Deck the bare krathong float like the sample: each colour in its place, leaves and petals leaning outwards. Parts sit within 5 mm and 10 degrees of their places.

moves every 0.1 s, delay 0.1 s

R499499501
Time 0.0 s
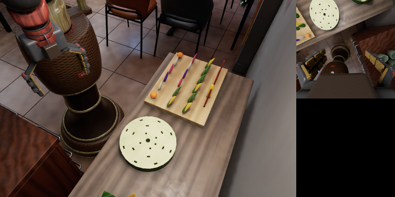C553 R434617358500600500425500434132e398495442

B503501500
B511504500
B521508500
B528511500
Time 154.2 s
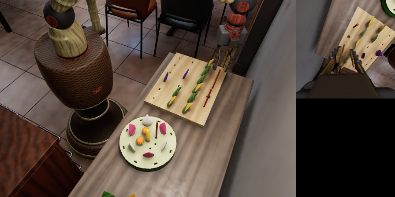C553 R573654413500600499400500496029e477550442

R500506502
R499503500
hold
hold
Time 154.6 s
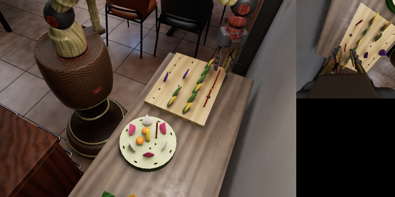C553 R575657415500600500400500496029e478552443

hold
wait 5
R498501501
R497505501500500501500
R497511501
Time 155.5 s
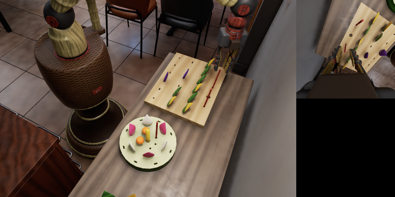C553 R575657415500600500400500496029e478552443

R498514500
R498513500
R498509500
R499504500
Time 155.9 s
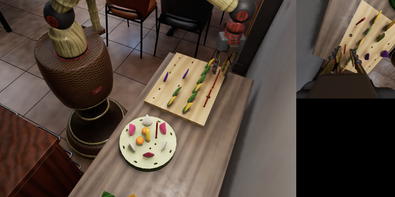C553 R575663415499600500400499496029e480555442

R498501500500500500479
R498499500
hold
hold
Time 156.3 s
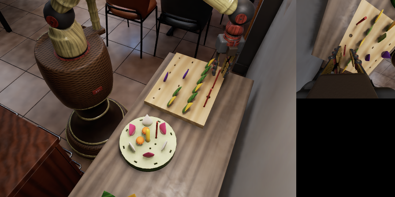C553 R575665415499600500400499496029e480555442

hold
hold
hold
hold
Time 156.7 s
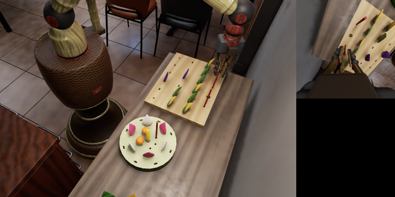C553 R575665415499600500400499496010e480555442

hold
R499495500
R499491500
R499487500
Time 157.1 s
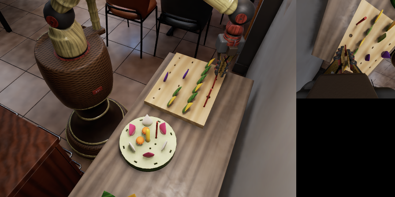C553 R575664415499600500400499496006e480555442

R498485500
R498481500
R498476500
R496465498
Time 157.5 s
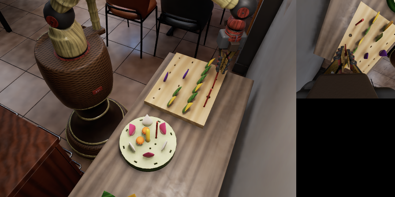C553 R575658415499600500400499496006e479553443

R493455496
R489447491500502499500
R485448487500503500500
R479452481500505500500
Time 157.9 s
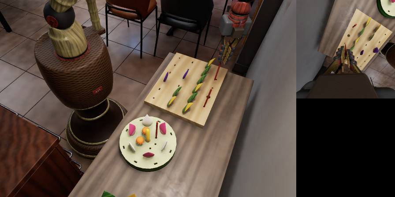C553 R573643413500600500400500497006e474547443

R475457476500507500500
R470461470500509500500
R465466466500511501500
R460472461500513501500
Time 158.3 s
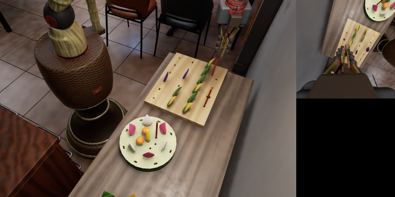C553 R562625402500600500400500508006e465539441

R456476458500514500500
R453481455500515500500
R452485453500516501500
R451490452500516501500
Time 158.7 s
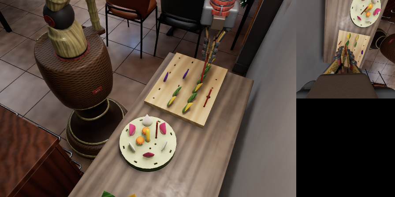C553 R545616385501600500404501528006e454533436

R451494452499516501500
R451497452499516501500
R451498452499516501500
R451502452500515500500
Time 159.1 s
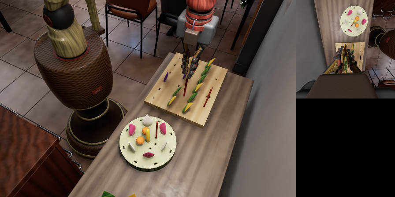C553 R526614365500600500412500548006e445530431

R452506453499514500500
R456514457499512500500
R461523462499509501500
R470535471500506501500
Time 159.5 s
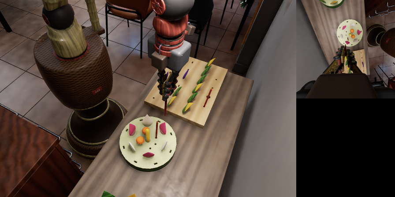C553 R508618347500600500423500564006e438530425

R480544480499504501500
R490553490499503500500
R496556497
R499551501
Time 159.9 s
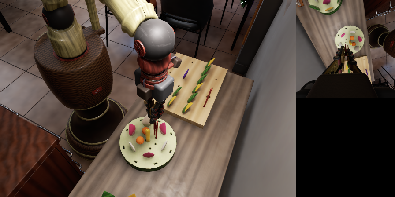C553 R501637339500600500427500568006e437534418

R499541501
R499528501
R499519501
R499510501
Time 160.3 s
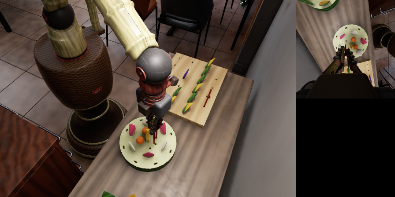C553 R501653339500600500427500568006e440538414

R499506501
hold
hold
hold
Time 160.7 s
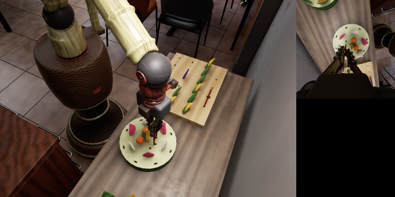C553 R501655340500600500427500568006e441539414

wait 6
R500500502
R501501504500500501500
R502502505
R502501504
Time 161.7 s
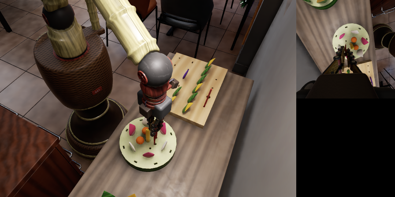C553 R502656341499600500427499568006e442539414

R501502503
R500503502
R499504501
R499504500
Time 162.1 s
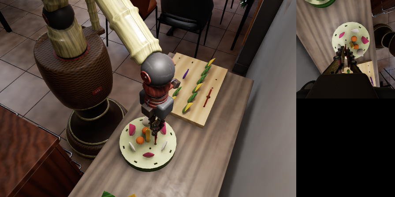C553 R503658342499600500427499568006e443540414

R498504500
R498504500
R498505500
R499505500
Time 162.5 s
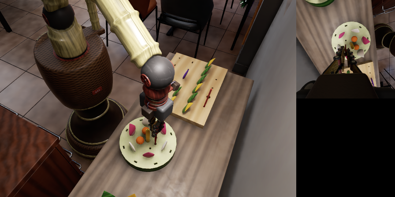C553 R503660341499600500427499568006e443541413

R499505500
R499504500
hold
R498500501
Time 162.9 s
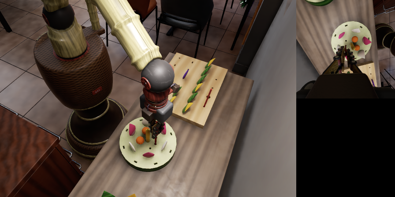C553 R503663341499600500427499568007e444542413

R498498501
hold
R499498500
hold
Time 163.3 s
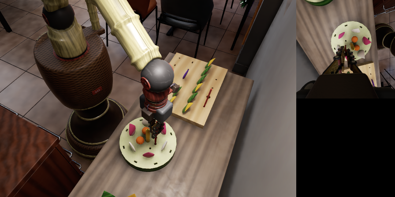C553 R503663342499600500427499568006e444542413

hold
hold
hold
hold
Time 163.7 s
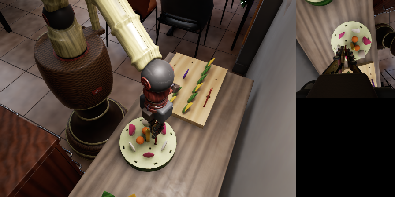C553 R503662341499600500427499568006e444542413

R499499500500500500511
hold
hold
R498498501
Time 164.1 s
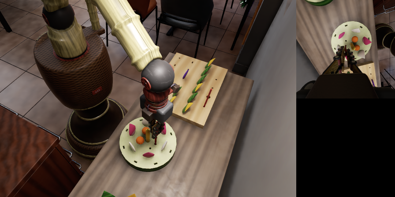C553 R503663341499600500427499568006e444542413

hold
hold
hold
hold
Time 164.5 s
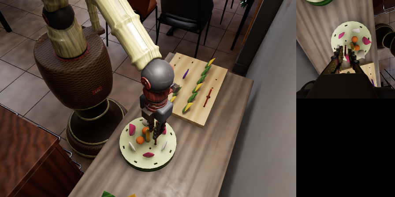C553 R503662342499600500427499568018e444542413

R499496500
R499491500
R500484501
R501477502
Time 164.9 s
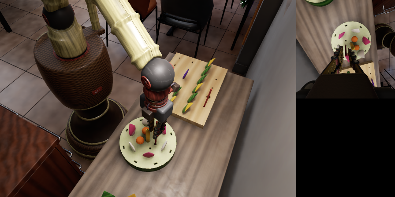C553 R503661341499600500427499568018e443541413

R506476507500501500512
R516481515500502500500
R529489525500503500500
R541494535501505500500
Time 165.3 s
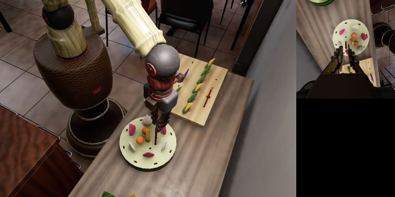C553 R507653345499600499428500569018e443539416

R548497541501507500500
R551499544500508499500
R551498545500508499500
R551497545500508499500
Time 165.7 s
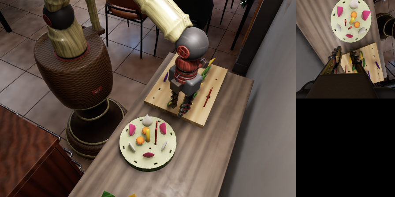C553 R527653361499600499435499576030e451540422

R551497544501508499500
R550498542501508498500
R545500539501507498500
R538501533500505499500
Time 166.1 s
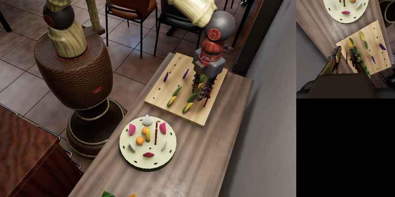C553 R548652379499600500444500583030e461543428

R528503525
R516507515500501499500
R506508507
R500507502
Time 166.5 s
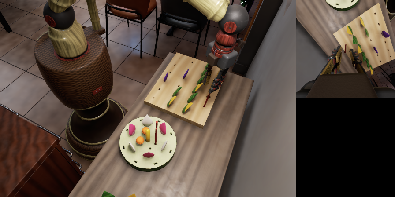C553 R559655388499600499447500584030e469548432

R499503501
R499501500
hold
hold
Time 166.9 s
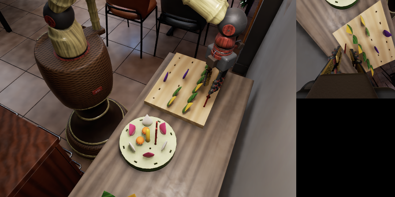C553 R559657388500600500446500584030e470548431

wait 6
R499501501
R500505502
R501511502
R501514502
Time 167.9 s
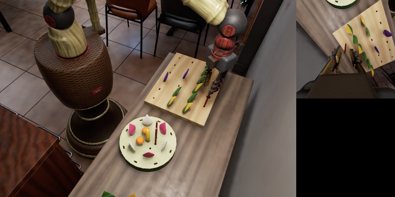C553 R559658388500600500447500584030e470549431

R500513501
R499509501
R498504500
R498501501500501500478
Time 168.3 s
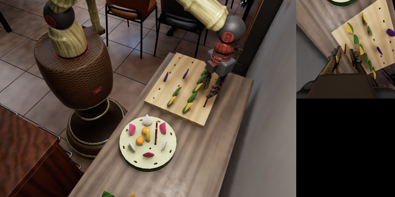C553 R560664389500600500446500584030e472551431

R498499500
R499499500500500500500
hold
hold
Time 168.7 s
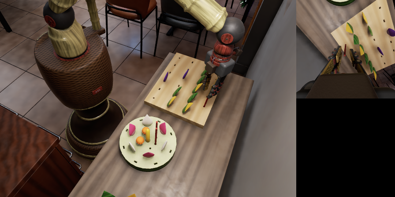C553 R560665389499600500447500585027e472552431

hold
hold
hold
R498497500
R498494500
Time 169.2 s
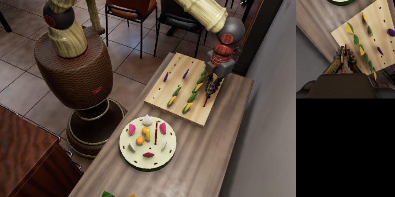C553 R560665389499600500447500585006e472552431

R498490501
R498487501
R498486501
R498481500
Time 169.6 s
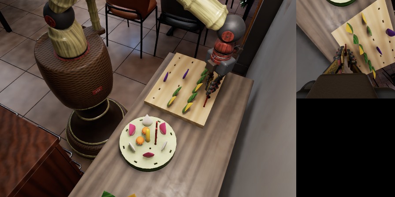C553 R560662389500600500447500585006e471551431

R498474499
R496462498
R493452496
R487444492500502500500
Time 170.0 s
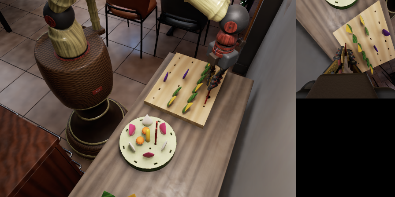C553 R559653389500600500447500585006e469547432

R481443487500504500500
R475448482501506500500
R470454477501507500500
R463462472500509500500
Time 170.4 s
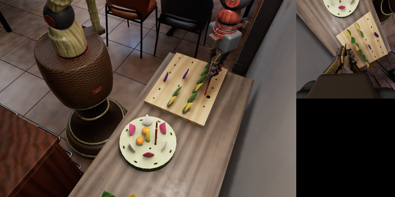C553 R553631384500600500451500587006e461539433

R457466468500510500500
R451473464500512500500
R448478461500513500500
R445486459500514500500
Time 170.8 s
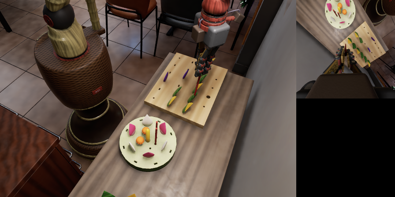C553 R537618371501600500463500593006e450533431

R445491458500513500500
R444497458500513500500
R446502458500512500500
R449512461500511500500
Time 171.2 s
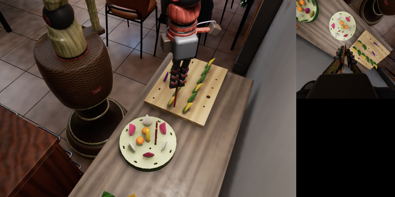C553 R516614354502600500481500598006e439529427

R454522465500509501500
R465535474499507501500
R476545482499504501500
R487554491499502500500
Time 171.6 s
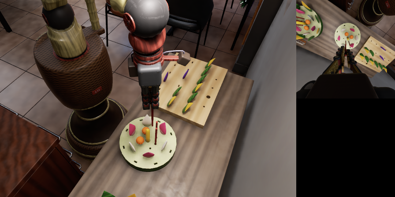C553 R498623340502600501494499600006e433530421

R494558497
R498554501
R500544501
R500530501
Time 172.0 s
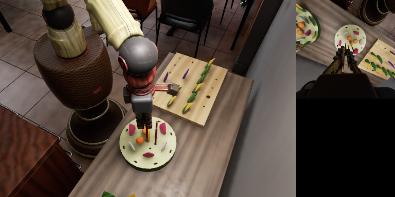C553 R494645338502600501496499600006e435535416

R499519501
R499510501
R499505501
hold
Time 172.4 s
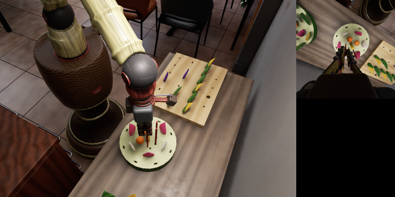C553 R494655338502600500496500600006e437538414

R499500500
hold
hold
hold
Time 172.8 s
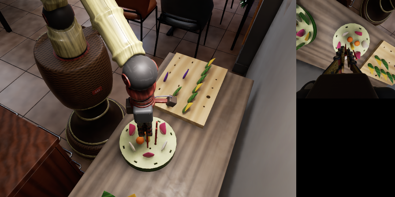C553 R495656338502600500496500600006e437538414

hold
R499498501
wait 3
R500499500
R502500500
R504500501
R504500501501501500500
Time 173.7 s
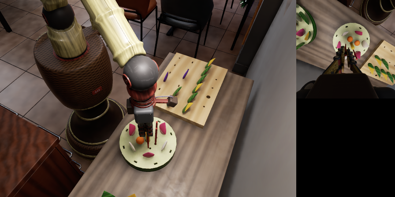C553 R495656338502600500496500600006e438538414

R504501501
R502503500
R500504501
R498504501
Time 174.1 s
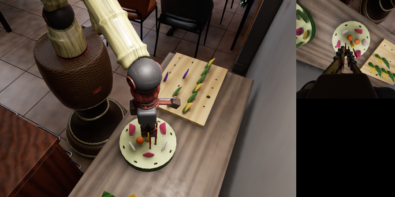C553 R497658338502600501497499600006e439539413

R498504501
R499504500
R499505500
R499505501
